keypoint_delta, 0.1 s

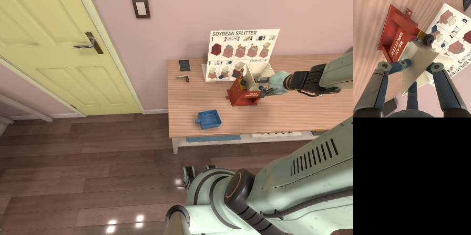R 422 447 412, -2 77 63, -4 -63 77, 2, tips 0 -11 144, 7 5 144, -6 5 145. Base. Camera 620, 0 89 46, 100 0 0

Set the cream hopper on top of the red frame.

R500500500501516480499484518t500487502i512505502m488505502 B500500500
